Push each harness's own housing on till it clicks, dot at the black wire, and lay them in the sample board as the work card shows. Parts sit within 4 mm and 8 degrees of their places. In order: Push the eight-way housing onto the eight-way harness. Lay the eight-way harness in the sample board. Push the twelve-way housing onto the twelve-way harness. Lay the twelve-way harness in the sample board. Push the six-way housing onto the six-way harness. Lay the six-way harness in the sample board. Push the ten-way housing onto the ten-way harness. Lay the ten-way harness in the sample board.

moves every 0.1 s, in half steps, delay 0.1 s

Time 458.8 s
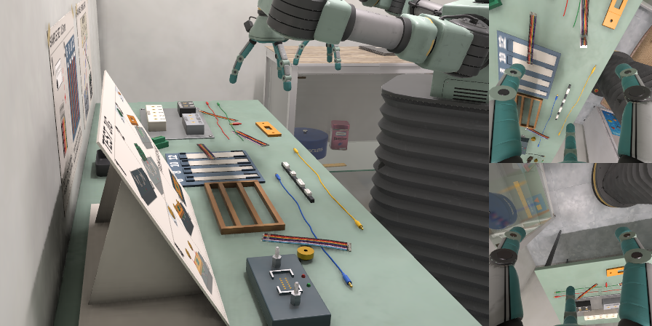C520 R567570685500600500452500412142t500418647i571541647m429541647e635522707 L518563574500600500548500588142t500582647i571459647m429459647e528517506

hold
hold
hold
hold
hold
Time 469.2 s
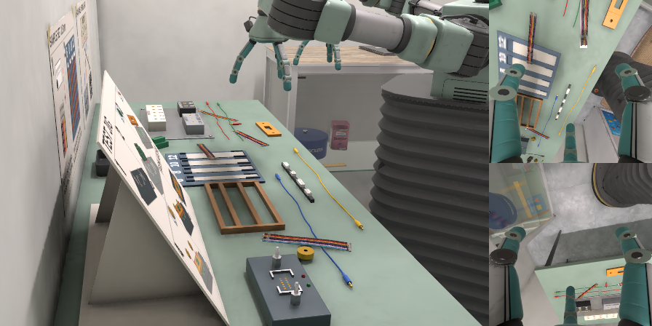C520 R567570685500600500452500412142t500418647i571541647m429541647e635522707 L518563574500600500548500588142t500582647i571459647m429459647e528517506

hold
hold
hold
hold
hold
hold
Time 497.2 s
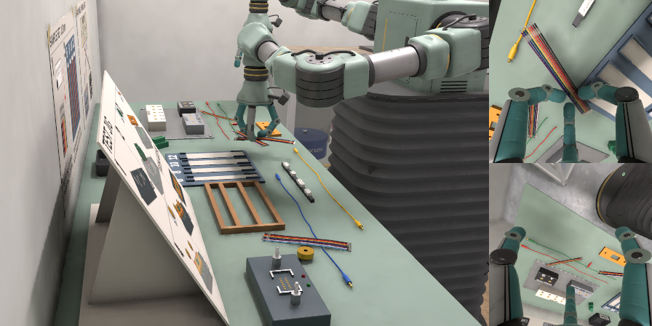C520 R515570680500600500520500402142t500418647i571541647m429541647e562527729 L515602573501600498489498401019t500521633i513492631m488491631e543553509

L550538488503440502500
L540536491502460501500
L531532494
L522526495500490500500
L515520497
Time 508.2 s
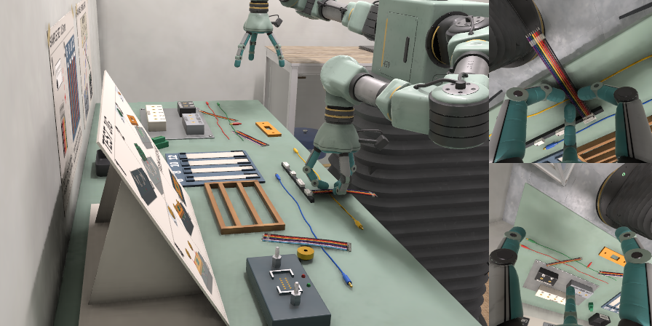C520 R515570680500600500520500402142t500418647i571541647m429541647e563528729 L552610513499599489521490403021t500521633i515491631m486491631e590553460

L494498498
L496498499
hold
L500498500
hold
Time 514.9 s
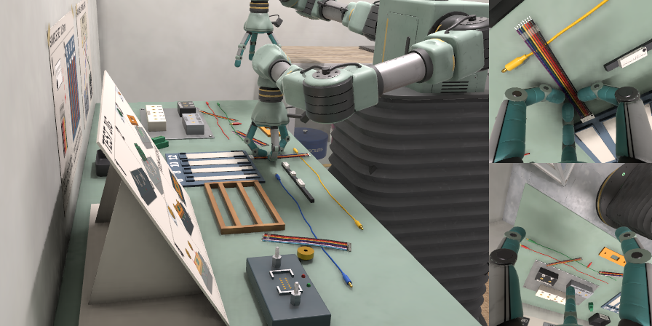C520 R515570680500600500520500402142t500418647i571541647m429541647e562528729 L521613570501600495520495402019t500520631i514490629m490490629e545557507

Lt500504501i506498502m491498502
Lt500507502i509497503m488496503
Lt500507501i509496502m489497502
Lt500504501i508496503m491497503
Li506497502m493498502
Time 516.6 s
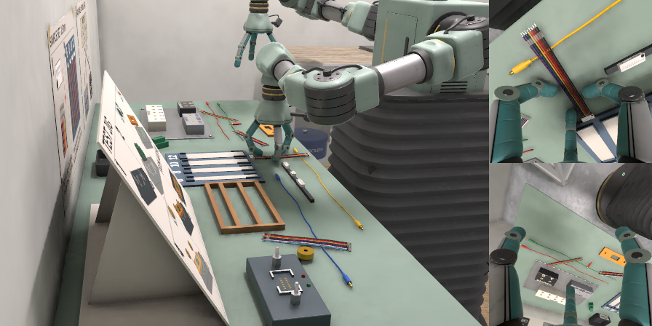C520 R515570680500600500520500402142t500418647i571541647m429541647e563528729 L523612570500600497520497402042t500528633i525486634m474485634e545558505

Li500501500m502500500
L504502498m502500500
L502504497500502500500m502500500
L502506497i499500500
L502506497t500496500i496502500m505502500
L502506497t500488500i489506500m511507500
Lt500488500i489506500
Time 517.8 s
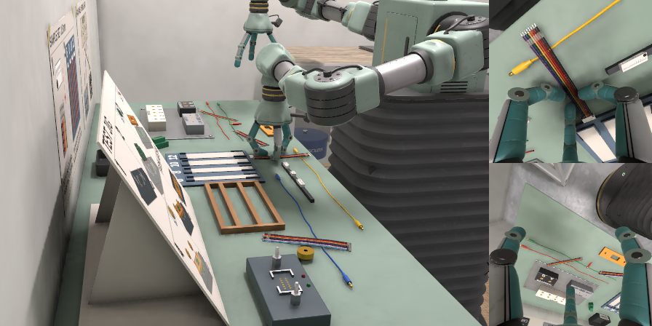C520 R515570680500600500520500402142t500418647i571541647m429541647e562528729 L523612570501600497519497402021t500521633i514491632m486491632e546558505

Lt500496499i496503498m504504498
Lt500496499
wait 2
L502500497
L504494498
L507486498
L507474498
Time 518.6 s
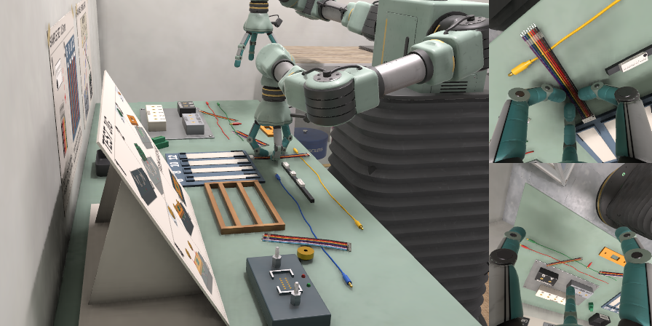C520 R515570680500600500520500402142t500418647i571541647m429541647e562528729 L523612570501600497519497402019t500521632i513491632m487491632e545558505

L497454490
L482438481
L451440459
L421454438
L401472422
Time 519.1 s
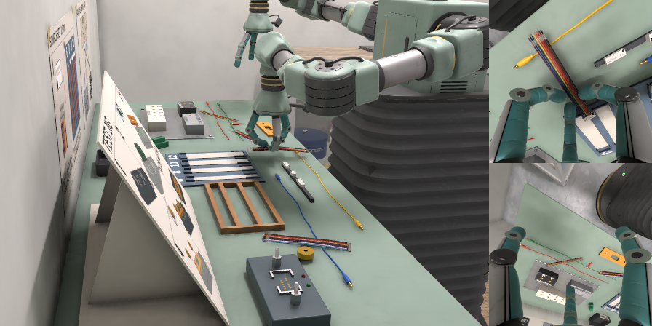C520 R515570680500600500520500402142t500418647i571541647m429541647e563528729 L520604567500600497519497402018t500522633i512492632m488492632e545552504

L392486415499498502500
L387496411
L388504412
L398514420
L410520429499500502500
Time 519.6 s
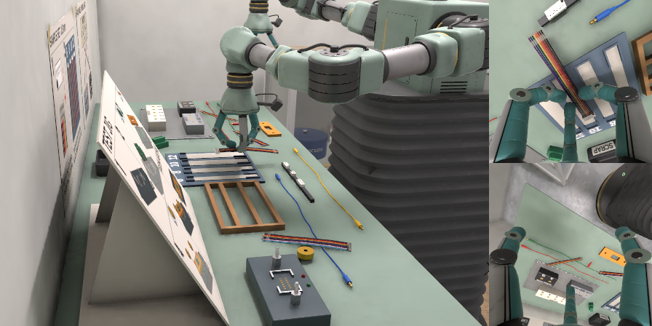C520 R515570680500600500520500402142t500418647i571541647m429541647e563528729 L499602552501600497520497402018t500522633i512492631m488492631e545546500

L432524447
L454522464
L476514479
L490506490
hold
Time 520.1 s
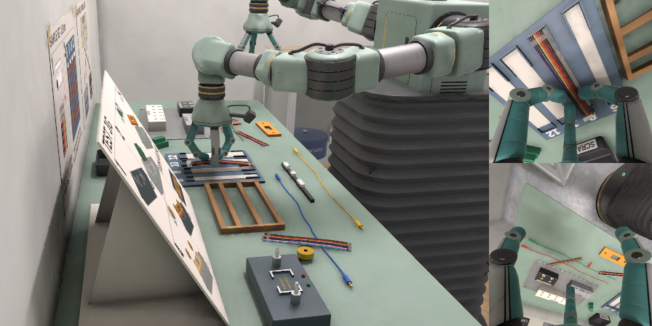C520 R515570680500600500520500402142t500418647i571541647m429541647e563528729 L486606541501600496520496402018t500522633i512492631m488492631e544546503

hold
hold
L503504502
L503510505498498499500
L503514505
L503514502
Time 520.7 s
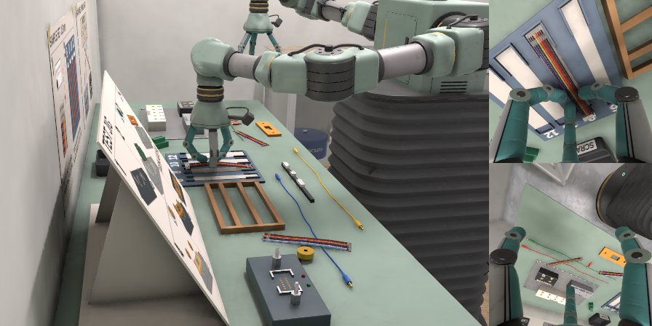C520 R515570680500600500520500402142t500418647i571541647m429541647e563528729 L485607541501600496520496402018t500522633i512492631m488492631e544546504

L503512500
L504510498
hold
hold
L501500498
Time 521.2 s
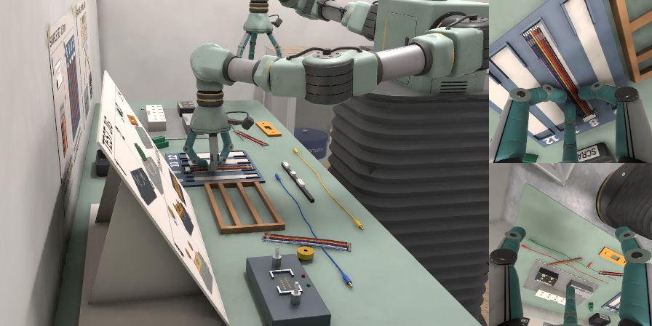C520 R515570680500600500520500402142t500418647i571541647m429541647e563528729 L486610542501600495521495402018t500522633i512492631m488492631e544548505

hold
hold
hold
Lt500497498i500501499m501502499
Lt500500499i504499500m496499500
Lt500504499i510496501m490496501
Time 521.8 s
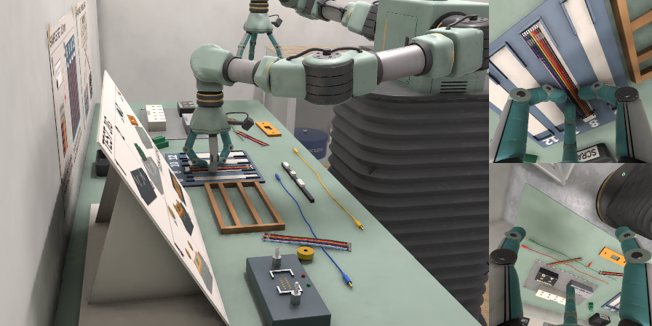C520 R515570680500600500520500402142t500418647i571541647m429541647e563528729 L485610542501600495521495402018t500522633i512492631m488492631e544548505

Lt500506500i511495502m489495502
Lm492495501
Lt500502500
Lm498499500
hold
hold
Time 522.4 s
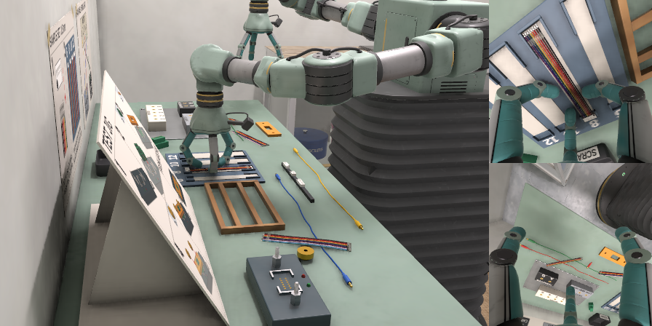C520 R515570680500600500520500402142t500418647i571541647m429541647e563528729 L485610542501600495521495402038t500527632i523487633m476486633e544548505

hold
L503492500
L503486500
L503478500
L504474498
L504476498
hold
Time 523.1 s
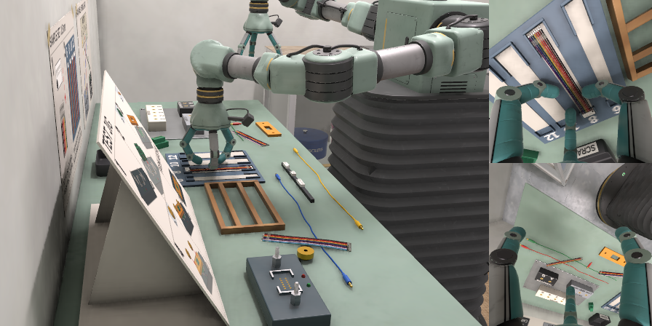C520 R515570680500600500520500402142t500418647i571541647m429541647e563528729 L486608542501600495521495402038t500527632i523487633m476487633e543547505

hold
hold
L501496498
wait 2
L505484497500512500500t500505500i505497500m496497500
L506470492500528500500
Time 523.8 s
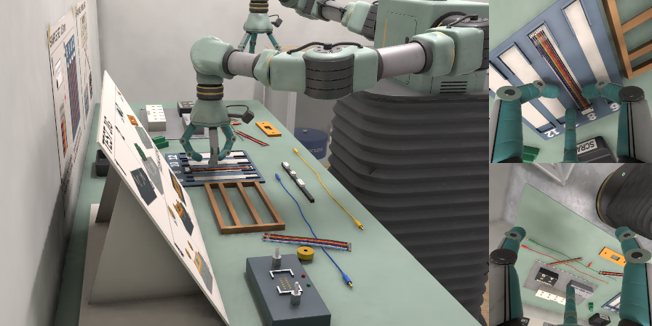C520 R515570680500600500520500402142t500418647i571541647m429541647e563528729 L485606542501600495521495402039t500527632i524487633m476486633e543546505

L513450480500550500500t500504501
L522438466500570500500
L534440448500582500500
L542450434502590501500
L549466422500592500500
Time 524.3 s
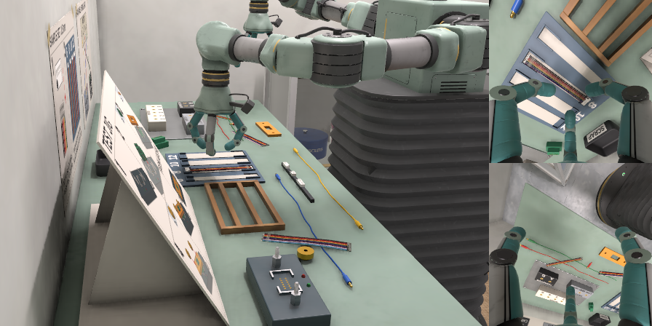C520 R515570680500600500520500402142t500418647i571541647m429541647e563528729 L489597536499600495482495402049t500532633i528484633m473484633e546539499

L553478417500594500500
L554486415501594498500
L555494414501594498500
L554496412501594498500
L554498412501594498500
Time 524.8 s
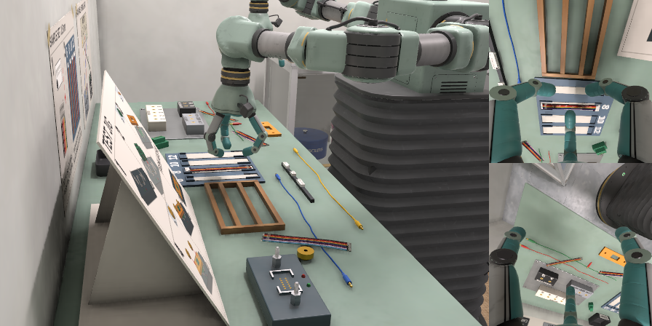C520 R515570680500600500520500402142t500418647i571541647m429541647e563528729 L498593520497600497427495432049t500532633i528484633m472484633e557533482

L554498412501594498500
L554496412500594500500
L554498412500594500500
L554498412500594500500
L554498412500594500500
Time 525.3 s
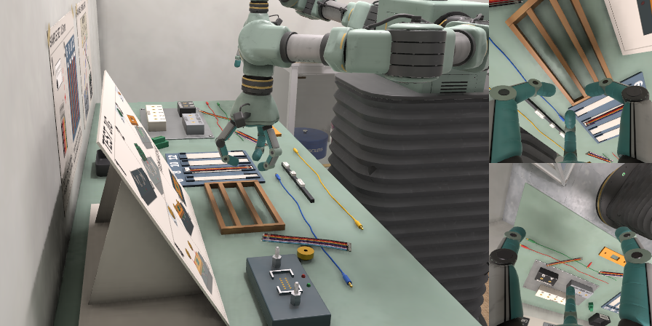C520 R515570680500600500520500402142t500418647i571541647m429541647e563528729 L509593503496600500401496490049t500532633i528484633m472484633e571530469

L554498412500594500500
L554498412500594500500
L552498414498594499500
L552498414498594499500
L552498414498594499500
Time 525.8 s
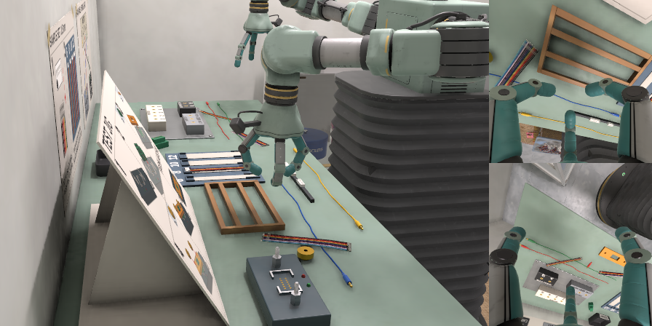C520 R515570680500600500520500402142t500418647i571541647m429541647e563528729 L519593486497600502414496551049t500532633i528484633m472484633e585528460

L552500414500594500500
L555504414500594500500
L552510414500594500500
L551516416498594499500
L549528422498594499500
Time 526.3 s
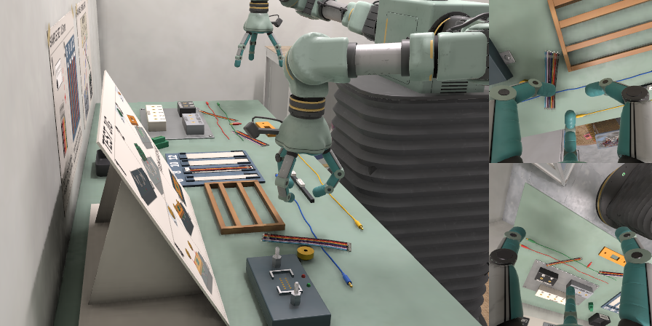C520 R515570680500600500520500402142t500418647i571541647m429541647e563528729 L529595469499600503461496592049t500532633i528484633m472484633e598527455

L544538431498590499500
L536542444500576500500
L527538460500560500500
L516524477500538500500
hold
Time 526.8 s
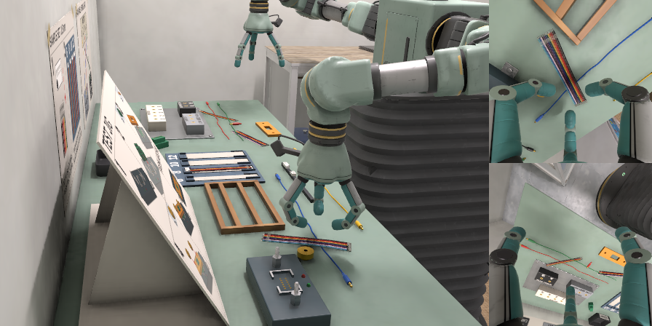C520 R515570680500600500520500402142t500418647i571541647m429541647e563528729 L536602457501600503513497599049t500532633i528484633m472484633e605530453

hold
hold
hold
hold
L500508500
L498520499499500502500
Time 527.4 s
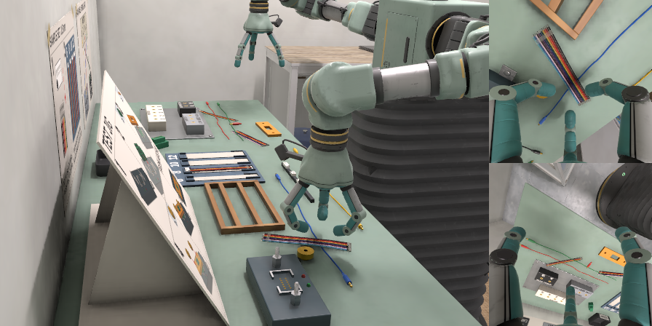C520 R515570680500600500520500402142t500418647i571541647m429541647e563528729 L537603456501600503519497598049t500532633i528484633m472484633e606530453

L497530498
L497534498499502502500
L498534499
L500528500
L502522501
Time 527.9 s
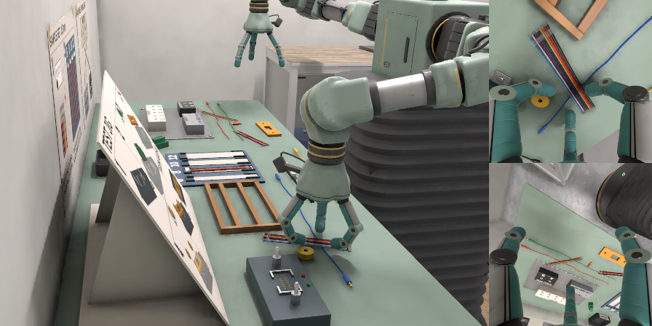C520 R515570680500600500520500402142t500418647i571541647m429541647e563528729 L536609456501600502519498598049t500532633i528484633m472484633e604532453

L502516501
hold
hold
hold
Lt500496500i496502500m503502500
Lt500488500i489506500m510506500
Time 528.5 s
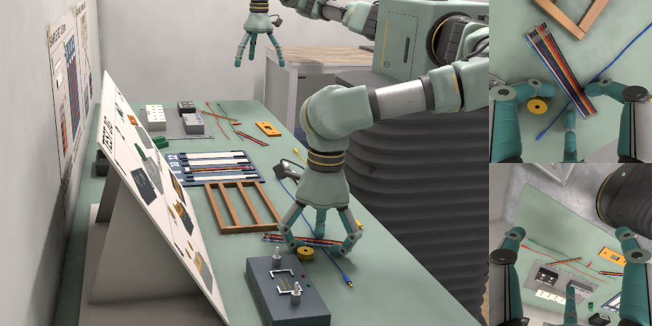C520 R515570680500600500520500402142t500418647i571541647m429541647e563528729 L536612456500600502520498598048t500532633i528484633m473484633e604534453

Lm510506500
Li489506500m510506500
L501502498t500497498i498503498m502503498
Lt500493496i496505496m504504496
Lm503504497
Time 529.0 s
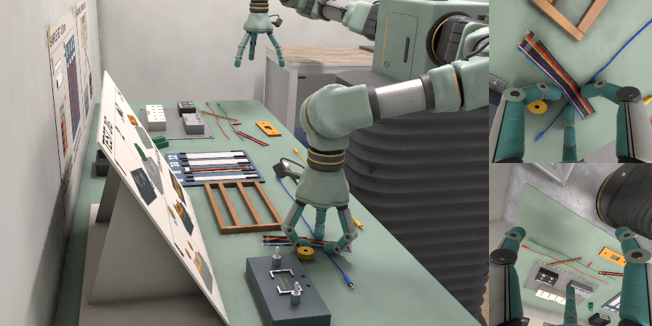C520 R515570680500600500520500402142t500418647i571541647m429541647e563528729 L536612456500600503520497598031t500526634i518487634m482487633e604534453

hold
hold
hold
hold
hold
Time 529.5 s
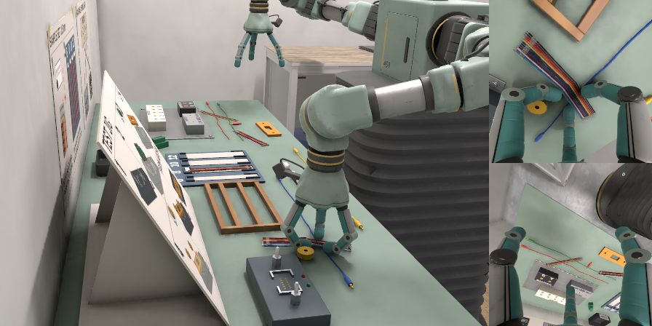C520 R515570680500600500520500402142t500418647i571541647m429541647e562528729 L536612456500600503520497598030t500526634i518487632m483487632e604534453

L501498498
L502494501
L502488501
L502484501
L502472501
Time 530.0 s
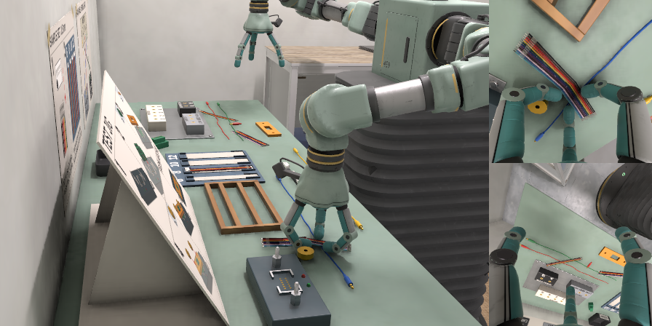C520 R515570680500600500520500402142t500418647i571541647m429541647e562528729 L536611456500600503520497598030t500526634i517487632m483487632e604533453

L502462501
L502460501
L503466500
L503478500
hold
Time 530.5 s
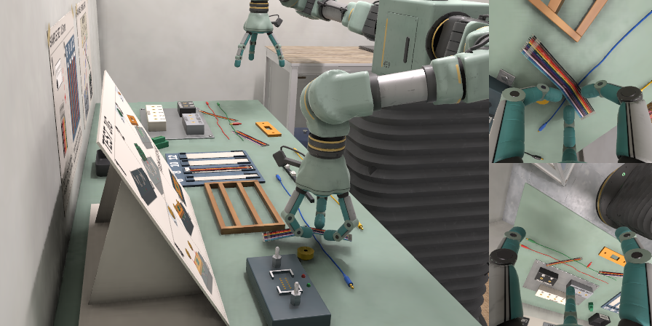C520 R515570680500600500520500402142t500418647i571541647m429541647e563528729 L536606456500600502520498598030t500526634i517487632m483487632e605531453

hold
hold
hold
L508486499
L517476498
L542470492497496500500
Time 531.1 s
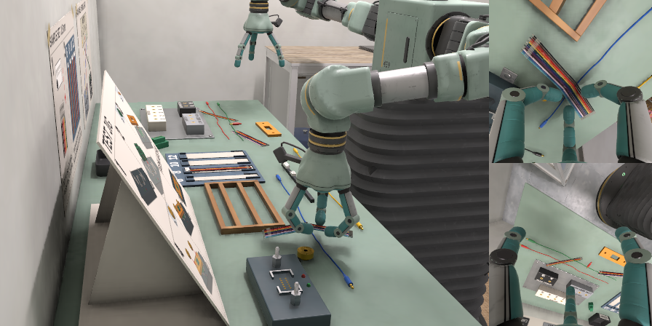C520 R515570680500600500520500402142t500418647i571541647m429541647e563528729 L536604456500600502520498598030t500526634i517487632m483487632e605531453

L566474488497492500500
L578490485497488500500
L581512485497488500500
L566532488497490500500
L550546491498492499500
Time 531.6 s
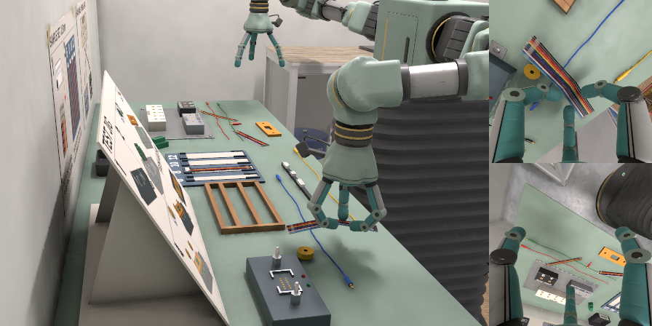C520 R515570680500600500520500402142t500418647i571541647m429541647e563528729 L547601454500600501515499599030t500526634i517487632m483487632e617531451

L533546493498494499500
L522542497
L517532498
L513524500
hold
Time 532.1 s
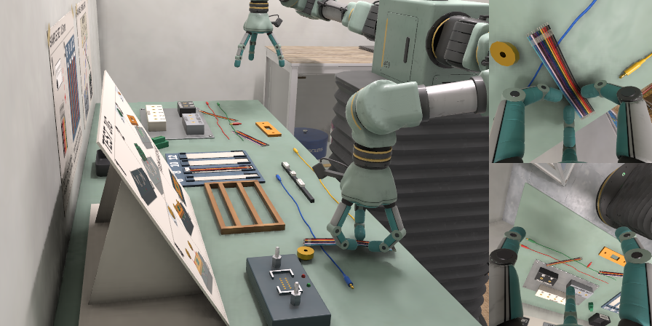C520 R515570680500600500520500402142t500418647i571541647m429541647e562528729 L554610453500600500511500599029t500526634i517488631m483487632e623534450

L504506501
hold
hold
hold
Lt500494497i500503499m500503499
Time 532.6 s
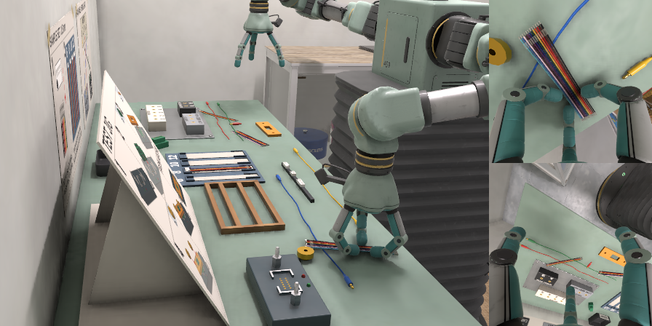C520 R515570680500600500520500402142t500418647i571541647m429541647e562528729 L555612453500600500511500599029t500526634i517488631m483487632e623535450

L500500500t500499498i504500500m496501500
L500496500t500505499i510497501m490498501
L502488501t500507500i511496502m489497502
L502482501i510496502m490496502
L502480501i504498501m496498501
L502484501
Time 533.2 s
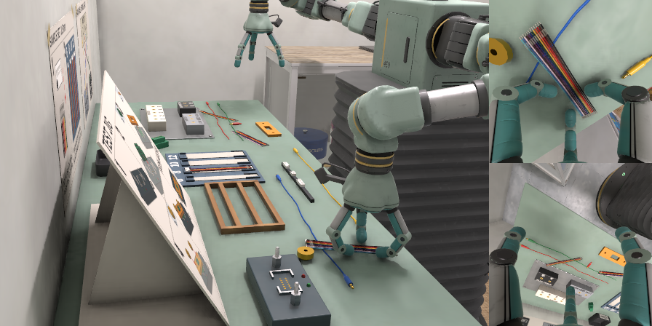C520 R515570680500600500520500402142t500418647i571541647m429541647e562528729 L555611452500600500511500599047t500532633i527484633m473485633e623535450

hold
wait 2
Lt500499500
hold
L503498500502500501500
L501504498
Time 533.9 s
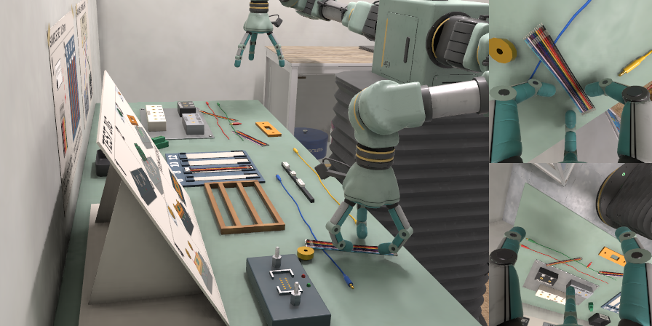C520 R515570680500600500520500402142t500418647i571541647m429541647e562528729 L555609453500600500511500599049t500532633i528484633m472484633e624534450

L502508497503498502500
L501512498504498501500
L501512498504498501500
L501512498
L503510500
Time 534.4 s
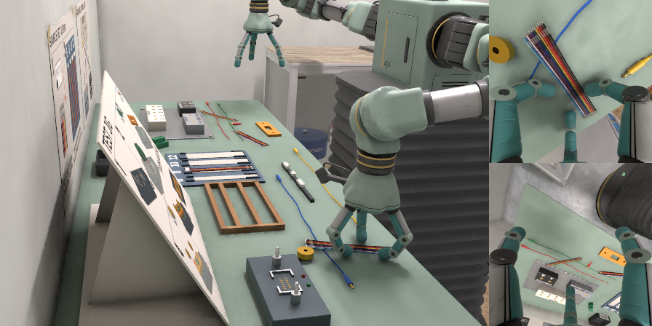C520 R515570680500600500520500402142t500418647i571541647m429541647e563528729 L555611452500600502510498599049t500532633i528484633m472484633e624535450

hold
L502504501
hold
Lt500497499i496502500m504502500
Lt500489499i489506500m511506500
Li490506500
